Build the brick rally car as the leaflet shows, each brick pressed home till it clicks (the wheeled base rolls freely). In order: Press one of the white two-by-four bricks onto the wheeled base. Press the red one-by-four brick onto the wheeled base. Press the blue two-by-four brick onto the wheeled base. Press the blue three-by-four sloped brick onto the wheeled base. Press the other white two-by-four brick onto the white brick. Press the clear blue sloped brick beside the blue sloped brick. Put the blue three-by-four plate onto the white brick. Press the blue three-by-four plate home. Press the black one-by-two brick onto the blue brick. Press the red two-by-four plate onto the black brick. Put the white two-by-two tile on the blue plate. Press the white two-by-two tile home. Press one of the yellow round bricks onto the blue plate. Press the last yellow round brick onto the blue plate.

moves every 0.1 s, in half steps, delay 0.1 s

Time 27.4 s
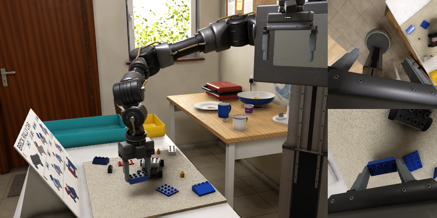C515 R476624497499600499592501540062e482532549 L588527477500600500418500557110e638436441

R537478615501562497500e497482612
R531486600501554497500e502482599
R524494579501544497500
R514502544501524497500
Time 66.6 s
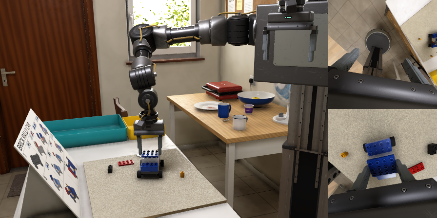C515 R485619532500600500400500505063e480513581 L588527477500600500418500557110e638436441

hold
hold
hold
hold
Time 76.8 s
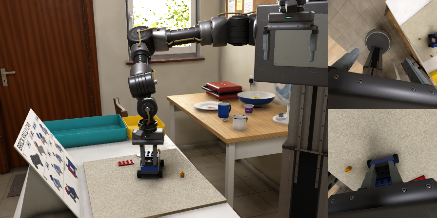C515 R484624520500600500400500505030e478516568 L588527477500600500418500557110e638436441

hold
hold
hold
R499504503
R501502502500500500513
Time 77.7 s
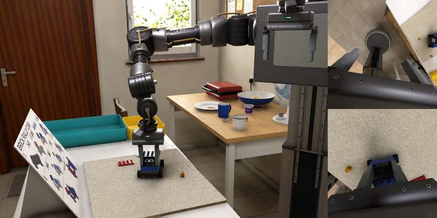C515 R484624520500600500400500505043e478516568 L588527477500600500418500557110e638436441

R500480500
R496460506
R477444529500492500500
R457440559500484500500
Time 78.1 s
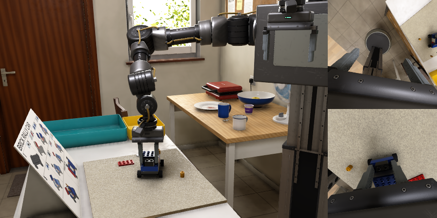C515 R484620520500600500400500505043e478514569 L588527477500600500418500557110e638436441

R438456586502478499500
R429480601502474499537
R424512605502472499500
R427536600500474500500
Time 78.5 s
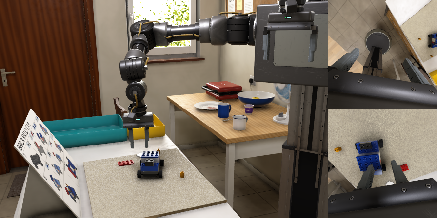C515 R473611535500600500400500491043e481510586 L588527477500600500418500557110e638436441

R436564587500476500500
R447578570500480500500
R465572547501488502500
R480554525501494502500
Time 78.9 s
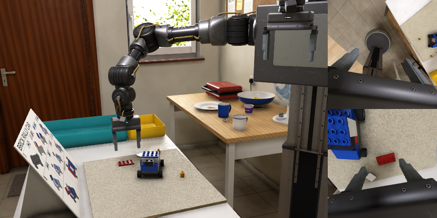C515 R460622552501600500403501475080e483513593 L588527477500600500418500557110e638436441

R493530509
R497512503
R500500500
hold
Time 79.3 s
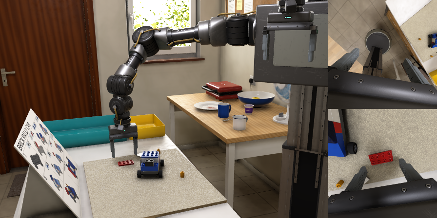C515 R457630556500600500404500472080e482516591 L588527477500600500418500557110e638436441

hold
hold
R502514499
R504530498
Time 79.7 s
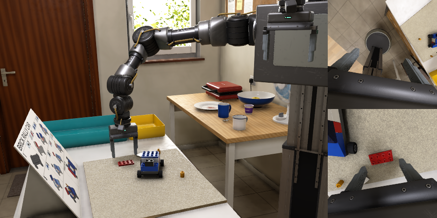C515 R457630556500600500404500472080e482516591 L588527477500600500418500557110e638436441

R504536498
R499532498
R500522500
R500512500498500501460
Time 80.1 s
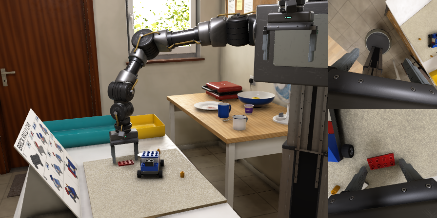C515 R457636556500600501404500472080e482519587 L588527477500600500418500557110e638436441

R501504502498500501460
R500500500500500500460
R502500499500500500460
R501500497500500500490
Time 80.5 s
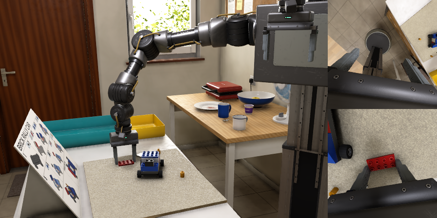C515 R457637556500600500404500472063e482520587 L588527477500600500418500557110e638436441

R500500500500500500490
R500496500500500500490
R500480500
R502458499
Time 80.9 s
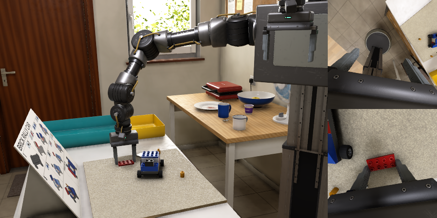C515 R457637556500600500404500472063e482520587 L588527477500600500418500557110e638436441

R508426492500502500500
R516402480500506500500
R532396457500512500500
R549408434502516499500
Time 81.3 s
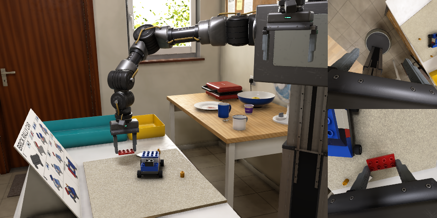C515 R459622553499600499403499475063e483514594 L588527477500600500418500557110e638436441

R564434415502522499500
R572460401501524497500e480488441
R576488397501526497500e475492419
R575506398499526498500
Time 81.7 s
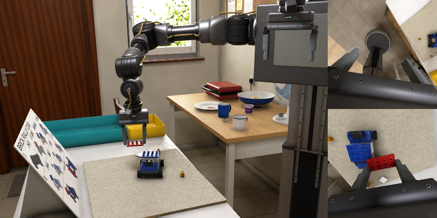C515 R472610536500600500401500490063e482510590 L588527477500600500418500557110e638436441

R562520416500522500500
R549526436500518500500
R527524467
R512516486
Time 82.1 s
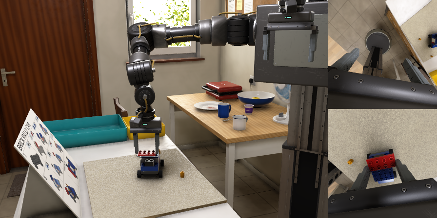C515 R483614521500600501400500504063e478512574 L588527477500600500418500557110e638436441

R501508497
hold
hold
hold
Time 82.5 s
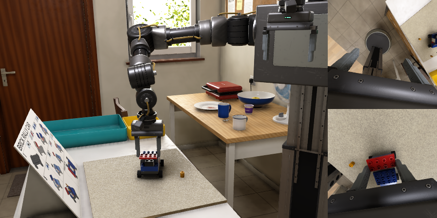C515 R484616520500600500400500504063e478513571 L588527477500600500418500557110e638436441

hold
hold
R499506503500502500500
R500514504
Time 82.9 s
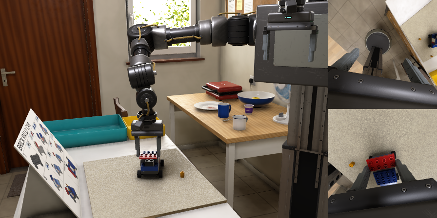C515 R484616520500600500400500504063e478513571 L588527477500600500418500557110e638436441

R502514504
R502510499
R501506497
R502506499
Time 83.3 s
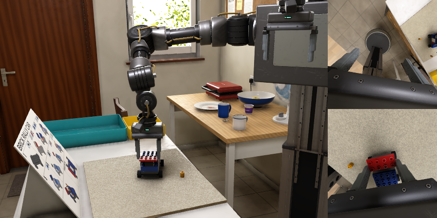C515 R484618521500600500400500505063e478514571 L588527477500600500418500557110e638436441

R503504501
R503504501
R504502500
hold
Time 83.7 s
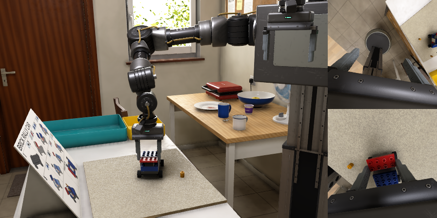C515 R484619521500600500400500505063e478515571 L588527477500600500418500557110e638436441

R502506499
R500512500
R500512500
hold
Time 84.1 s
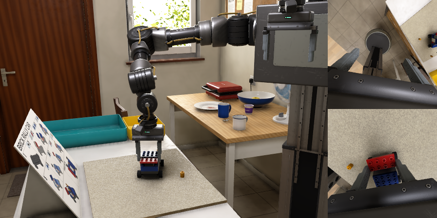C515 R484620521500600500400500505063e478516570 L588527477500600500418500557110e638436441

hold
hold
R501504502
R501500502500500500512
hold
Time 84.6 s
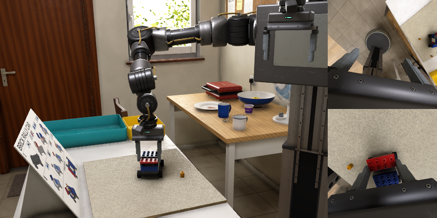C515 R484620521500600500400500505063e478516570 L588527477500600500418500557110e638436441

R500500500
hold
R500496500
R500482500
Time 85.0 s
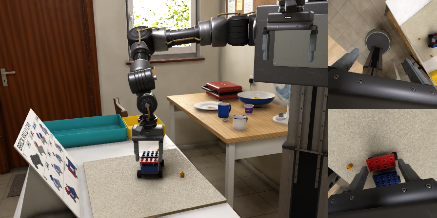C515 R484620521500600500400500505075e478516571 L588527477500600500418500557110e638436441

R499466507500502500500
R492456538500514500500
R485456573500526500473
R477466602500536500500
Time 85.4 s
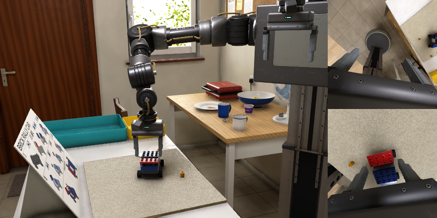C515 R483615523500600500400500508075e479513575 L588527477500600500418500557110e638436441

R475482617499542498500
R474500621499544498500
R475516618502542499500
R475534612502542499500
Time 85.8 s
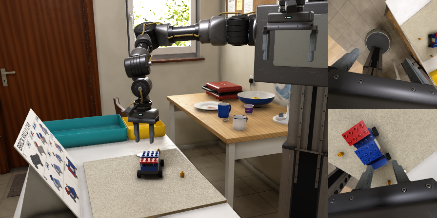C515 R478610545500600499406500535048e484511597 L588527477500600500418500557110e638436441

R476548605500540500500
R480564593500534500500
R483572579501528502500
R487564553501518502500
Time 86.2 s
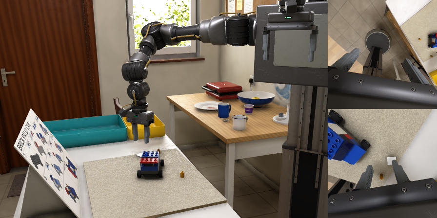C515 R474619566501600500419501558048e491512610 L588527477500600500418500557110e638436441

R493546531501510502500
R498524512500504500500
hold
hold
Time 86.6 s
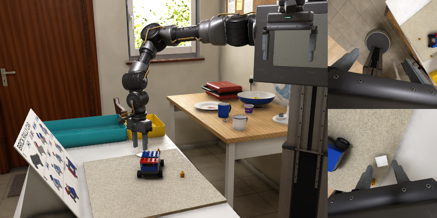C515 R472629574500600500425500566048e490513610 L588527477500600500418500557110e638436441

hold
R500500500
R499508498
R501522497
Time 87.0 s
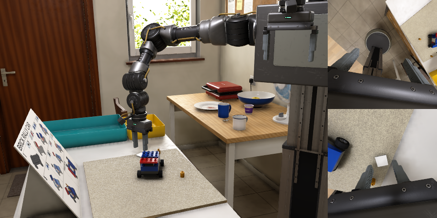C515 R472629574500600500425500566048e490513610 L588527477500600500418500557110e638436441

R502532499
R503534501
R502526499
R500516500
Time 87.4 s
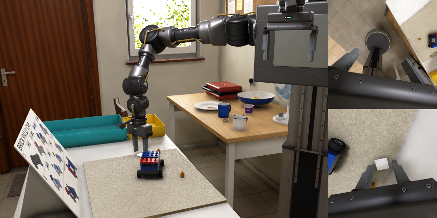C515 R472635573500600500425500566048e489515606 L588527477500600500418500557110e638436441

R500506500500502500460
R502502499500502500460
R502500499500500500460
R500500500500500500469
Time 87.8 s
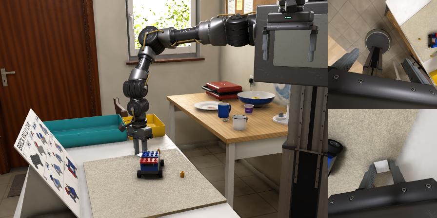C515 R472637573500600500425500566031e488516605 L588527477500600500418500557110e638436441

hold
hold
R502490499
R502474499
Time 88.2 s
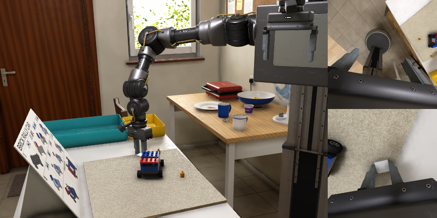C515 R472637573501600500425500566031e488516605 L588527477500600500418500557110e638436441

R505450487500494500500
R510426466500484500500
R517416441500472500500
R521418420500464500500
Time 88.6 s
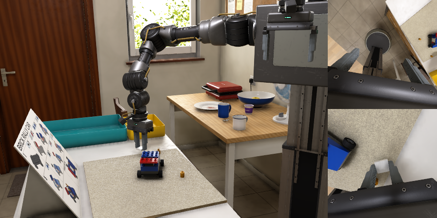C515 R473626569500600500421500561031e490513609 L588527477500600500418500557110e638436441

R526428405500458500500
R527440393502454499500
R529456388502450499500
R532472383500448500500
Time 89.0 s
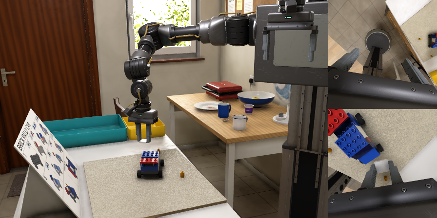C515 R478613551500600500407500536031e487512604 L588527477500600500418500557110e638436441

R530492395500452500500
R525514418500464500500
R516526450500478500500
R506522478500490500500
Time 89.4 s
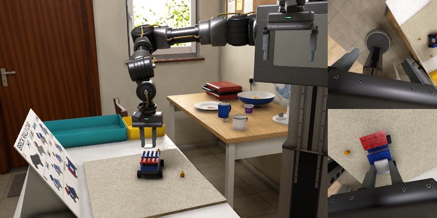C515 R484612532500600500400500507031e481514586 L588527477500600500418500557110e638436441

R502514495
hold
hold
R500498500
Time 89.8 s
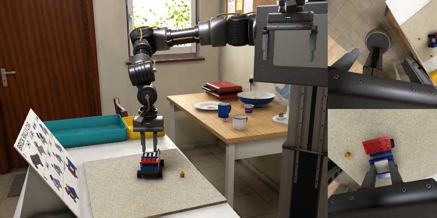C515 R484615530500600500400500505031e480516582 L588527477500600500418500557110e638436441

hold
hold
hold
R500506500
R500512500500502500500
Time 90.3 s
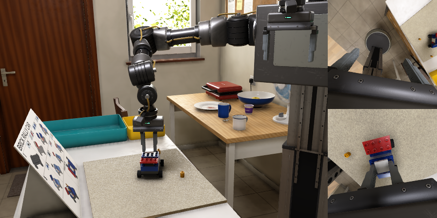C515 R484615530500600500400500505031e480515583 L588527477500600500418500557110e638436441

R500512500
R502510499
hold
R504502500
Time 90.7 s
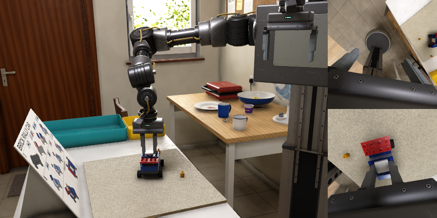C515 R484617530500600500400500506031e480516582 L588527477500600500418500557110e638436441

R505502502
R504504500
R503506501
R500510500
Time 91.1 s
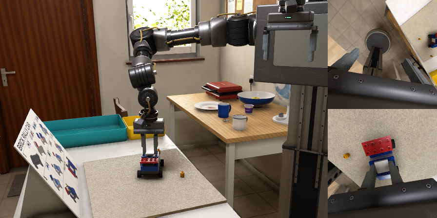C515 R485617530499600500400499506031e480516582 L588527477500600500418500557110e638436441

hold
hold
hold
hold
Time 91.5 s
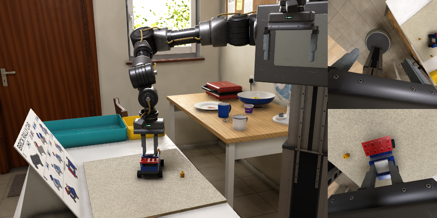C515 R485617530499600501400499506031e480517582 L588527477500600500418500557110e638436441

R498506501
R498502501
R498498501
R500494500
